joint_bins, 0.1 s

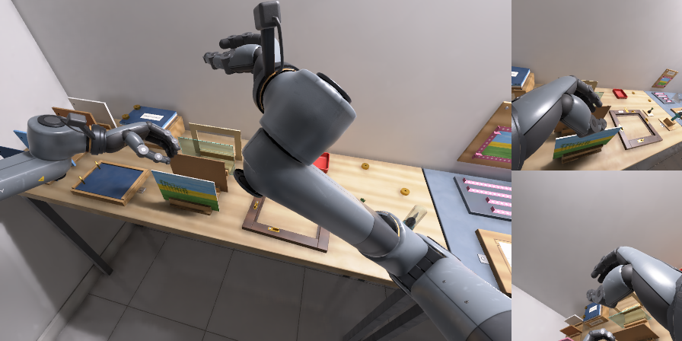R joints 44 20 -39 131 -7 -79 129, 535 56 1300, 53 84 -13, 85 -53 3, 24, tips 17 26 123, 25 67 124, 6 67 125, -14 67 121. L joints 41 83 -58 91 -20 42 157, 576 211 1057, -21 -80 -56, -96 26 -1, 24, tips 17 -27 123, 25 -67 124, 6 -67 124, -14 -67 121. Torso joints 681. Base. Head 0 45. Camera 132 0 1439, 71 0 -70, 0 -100 0

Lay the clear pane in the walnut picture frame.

128 128 128 128 128 128 128 64 128 128 128 128 128 128 128 128 128 128 128 128 131 130 124 127 129 128 127 65 128 128 128 128 128 128 128 128 128 128 128 128 128 128 128 128 128 128
